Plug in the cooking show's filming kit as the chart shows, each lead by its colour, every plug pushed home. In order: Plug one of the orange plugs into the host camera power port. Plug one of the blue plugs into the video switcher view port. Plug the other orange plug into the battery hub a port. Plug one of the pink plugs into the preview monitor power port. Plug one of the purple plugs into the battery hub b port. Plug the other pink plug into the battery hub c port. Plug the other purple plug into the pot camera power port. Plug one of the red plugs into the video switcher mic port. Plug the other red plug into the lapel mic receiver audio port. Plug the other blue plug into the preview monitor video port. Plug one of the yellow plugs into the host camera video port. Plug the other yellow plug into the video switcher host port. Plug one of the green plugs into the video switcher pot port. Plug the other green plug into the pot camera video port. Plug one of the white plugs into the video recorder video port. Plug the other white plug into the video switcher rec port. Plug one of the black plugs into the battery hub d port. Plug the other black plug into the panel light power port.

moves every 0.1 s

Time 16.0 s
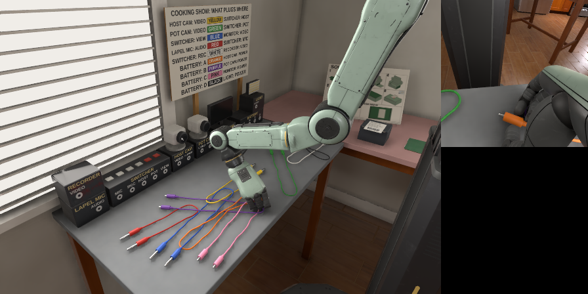C529 R541659437534592521533510406009t523536629i524576630m508552590r487549579e577574413

Ri499502502
hold
Ri499503502
hold
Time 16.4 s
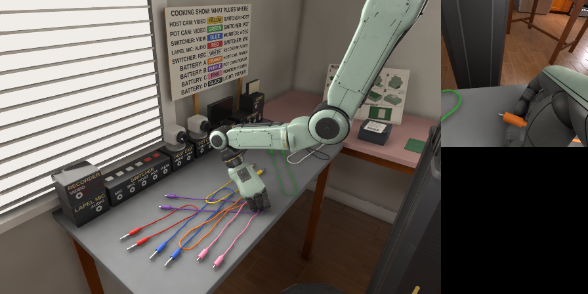C529 R541659437534592521533510406009t523536629i524576630m508552590r487549579e577574413

Ri499503502
hold
Rt500501500i500501502
Rt500504500i500497501
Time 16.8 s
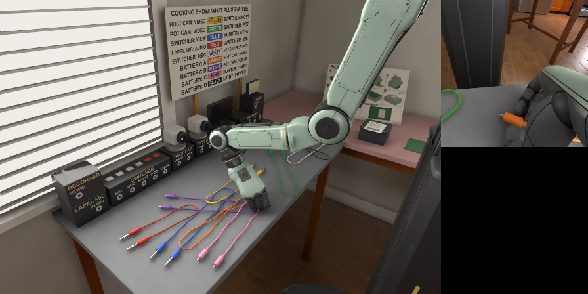C529 R541659437534592521533510406009t523536629i524576630m508552590r487549579e577574413

Rt500505500i501496501
Ri500496500
R500501501i500496500
Ri500496501
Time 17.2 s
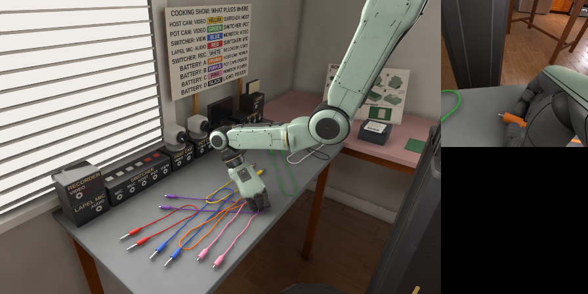C529 R541659437534592521533510406002t523541629i524572630m508552590r487549579e577574413

Rt500502500i501496501
Rt500498500i500501500
Rt500507497i501494497m500500498r500500499
R500497501501501501500t502516492i503486492m500500496r500500497
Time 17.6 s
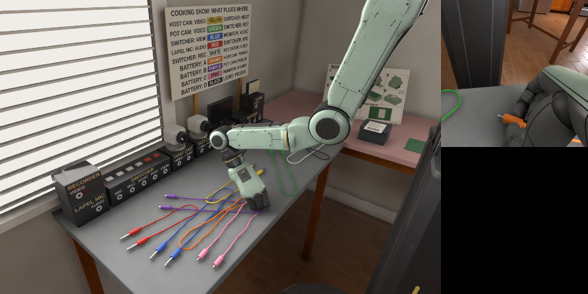C529 R541659437534591522533510406001t523541628i525570630m508552590r487549579e577574413

R500491501502503501500t503521489i504481489r500500496
R500488500502508502500t502515492i502485492m500500496
R500488500502513503500t501511494i500489494m500500496r500500497
R499486501502519503500m500500496r500500497
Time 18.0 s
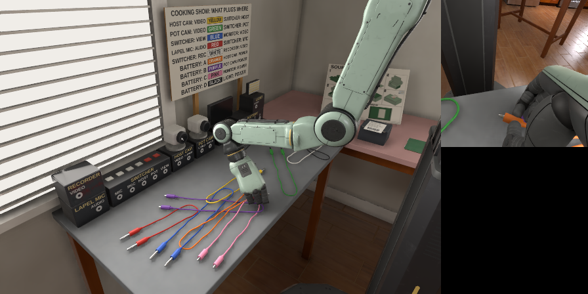C529 R541654437533592520521514403000t523543628i524569630m508552584r487549575e581575412

R498485502502525503500t502514493i503487493m500500496r500500497
R495486506501528503500t502516492i502484491m500500496r500501497
R491487511499528502500t502518490i502482489m500500496r500501497
R489490513498528501500t503521488i501481487m500500497r500501497
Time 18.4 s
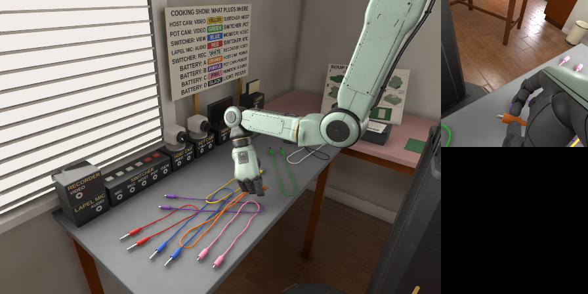C529 R539648439535593507479515403000t522543629i528568631m508552579r487550571e585575412

R487492514498528500500t503522487i500480487m500501497r500501497
R486494515498528500500
R486495515498528500500m500502498r499501498
R487496515498528500500
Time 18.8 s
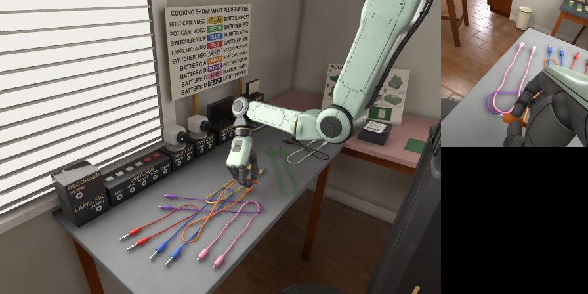C529 R532645445534593488440512421000t522543628i525569631m508554576r487551568e584575416

R487496515498528500500
R487497515499529500500
R486498514499529500500
R487498514500528500500
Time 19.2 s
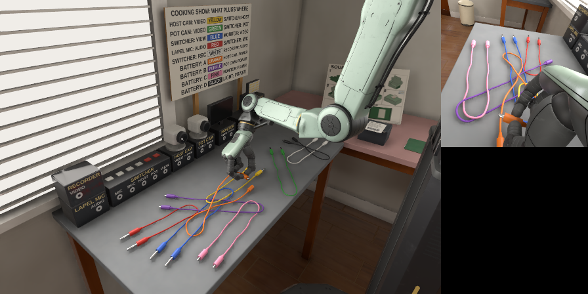C529 R526643451526592471411511455000t522543628i525569631m508555575r486551567e585575416

R487498513500528500500
R487499513501528500500
R487499513501529500500
R488500512501529500500
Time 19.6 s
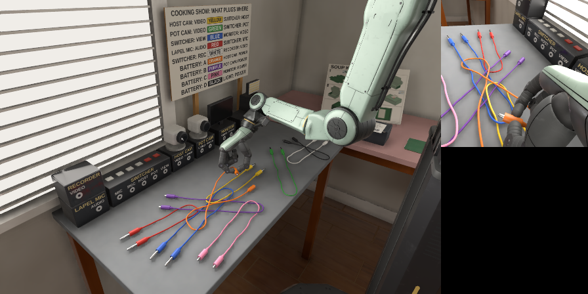C529 R519643456512592462401512498000t522543628i525569631m508555575r486551567e589575412

R488500513502528499500
R487500512502528499500
R486500512501529499500
R487501512501529499500
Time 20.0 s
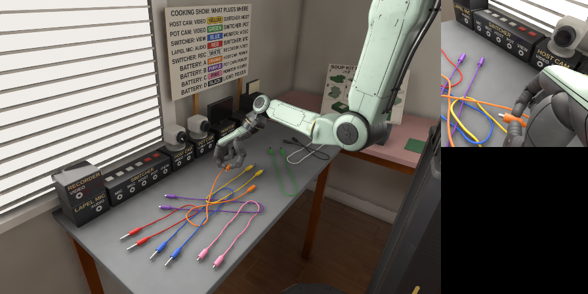C529 R513643462496592461410514541000t522543628i525569631m508555575r486551567e593576406

R487501512502528499500
R488501511502527499500
R488501510502525500500
R488501509502524500500
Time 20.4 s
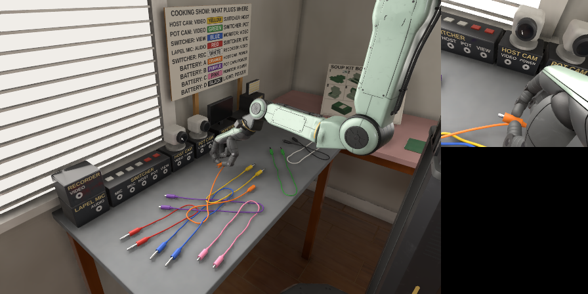C529 R506643468482592467435514574000t522543628i525569631m508555575r486551567e595576403

R488501509501524500500
R488501510501523500500
R488502510501522500500
R488502509501522500500
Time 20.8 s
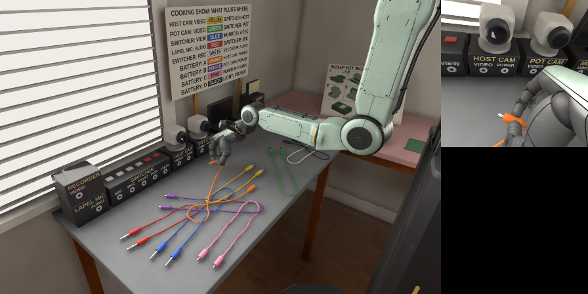C529 R501644473472593476465514593000t522543628i525569631m508555575r486551567e595576403

R489502509501522500500t505521488i504479486r500501500
R489502509501523500500
R488502510501523500500
R488504510500524501500
